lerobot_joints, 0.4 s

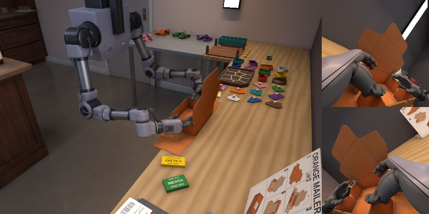R joints 5 10 99 82 -49 10, 543 -112 904, 10 98 -18, 99 -8 12, 64, tips 16 7 124, 24 86 125, 5 85 125, -11 40 66, -27 38 59. L joints 11 11 89 97 -57 -10, 549 98 911, -2 -98 -17, -95 7 -30, 63, tips 16 -9 124, 24 -87 125, 5 -87 125, -11 -40 66, -27 -38 59. Torso joints 439. Base. Camera 900 -1032 1551, -40 76 -51, 89 46 0
{"right_j1.pos": 4.9, "right_j2.pos": 9.8, "right_j3.pos": 98.7, "right_j4.pos": 82.3, "right_j5.pos": -49.0, "right_j6.pos": 10.3, "right_grip.pos": 67, "right_thumb_x.pos": 16.3, "right_thumb_y.pos": 7.0, "right_thumb_z.pos": 124.2, "right_index_x.pos": 24.1, "right_index_y.pos": 86.4, "right_index_z.pos": 125.2, "right_middle_x.pos": 5.0, "right_middle_y.pos": 85.3, "right_middle_z.pos": 125.0, "right_ring_x.pos": -11.3, "right_ring_y.pos": 39.8, "right_ring_z.pos": 65.6, "right_little_x.pos": -27.0, "right_little_y.pos": 37.6, "right_little_z.pos": 59.3, "left_j1.pos": 11.5, "left_j2.pos": 10.9, "left_j3.pos": 88.6, "left_j4.pos": 97.1, "left_j5.pos": -56.5, "left_j6.pos": -9.7, "left_grip.pos": 66, "left_thumb_x.pos": 16.1, "left_thumb_y.pos": -8.5, "left_thumb_z.pos": 124.2, "left_index_x.pos": 24.1, "left_index_y.pos": -86.6, "left_index_z.pos": 125.2, "left_middle_x.pos": 5.0, "left_middle_y.pos": -86.7, "left_middle_z.pos": 125.3, "left_ring_x.pos": -11.3, "left_ring_y.pos": -40.1, "left_ring_z.pos": 65.6, "left_little_x.pos": -27.1, "left_little_y.pos": -37.7, "left_little_z.pos": 59.4, "t1.pos": 438.8, "forward.pos": 0.0, "left.pos": 0.0, "turn_left.pos": 0.0}

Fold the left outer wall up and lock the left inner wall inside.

{"right_j1.pos": 5.0, "right_j2.pos": 10.0, "right_j3.pos": 97.3, "right_j4.pos": 84.5, "right_j5.pos": -49.0, "right_j6.pos": 7.8, "right_grip.pos": 68, "right_thumb_x.pos": 14.1, "right_thumb_y.pos": 7.0, "right_thumb_z.pos": 124.3, "right_index_x.pos": 24.3, "right_index_y.pos": 86.6, "right_index_z.pos": 125.2, "right_middle_x.pos": 5.0, "right_middle_y.pos": 89.0, "right_middle_z.pos": 126.0, "right_ring_x.pos": -11.5, "right_ring_y.pos": 40.3, "right_ring_z.pos": 65.4, "right_little_x.pos": -27.0, "right_little_y.pos": 37.5, "right_little_z.pos": 59.4, "left_j1.pos": 8.4, "left_j2.pos": 15.3, "left_j3.pos": 98.7, "left_j4.pos": 96.7, "left_j5.pos": -54.7, "left_j6.pos": -1.4, "left_grip.pos": 70, "left_thumb_x.pos": 11.9, "left_thumb_y.pos": -5.2, "left_thumb_z.pos": 123.6, "left_index_x.pos": 23.9, "left_index_y.pos": -86.7, "left_index_z.pos": 125.2, "left_middle_x.pos": 5.0, "left_middle_y.pos": -86.5, "left_middle_z.pos": 125.3, "left_ring_x.pos": -11.6, "left_ring_y.pos": -40.9, "left_ring_z.pos": 64.9, "left_little_x.pos": -27.3, "left_little_y.pos": -37.7, "left_little_z.pos": 59.5, "t1.pos": 438.2, "forward.pos": 0.0, "left.pos": 0.1, "turn_left.pos": 0.0}
